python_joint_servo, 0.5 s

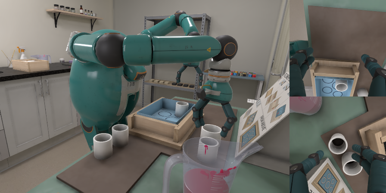R joints 87 51 -66 70 89 -93 -120, 573 -240 971, 0 0 -100, -91 41 0, 64, tips 0 -41 146, 12 40 147, -12 40 147. L joints 133 73 -124 123 -67 62 60, 372 218 1011, 0 -1 -100, 100 0 0, 110, tips 0 64 146, 12 -63 147, -12 -63 147. Torso joints 481. Base. Camera 631 -789 1214, -46 84 -28, 87 48 3
right.servo_j([1.515, 0.898, -1.157, 1.217, 1.548, -1.620, -2.091])
right.gripper.move(0.064)
right.move_thumb(0.000, -0.041, 0.146)
right.move_index(0.012, 0.040, 0.147)
right.move_middle(-0.012, 0.040, 0.147)
left.servo_j([2.323, 1.269, -2.159, 2.150, -1.168, 1.075, 1.043])
left.gripper.move(0.110)
left.move_thumb(0.000, 0.064, 0.146)
left.move_index(0.012, -0.063, 0.147)
left.move_middle(-0.012, -0.063, 0.147)
torso.move(0.481)
base.move(0.000, 0.000, 0.000)

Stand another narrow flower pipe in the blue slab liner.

right.servo_j([1.472, 0.884, -1.163, 1.217, 1.522, -1.578, -2.092])
right.gripper.move(0.071)
right.move_thumb(0.000, -0.044, 0.146)
right.move_index(0.012, 0.043, 0.147)
right.move_middle(-0.012, 0.043, 0.147)
left.move_thumb(0.000, 0.064, 0.145)
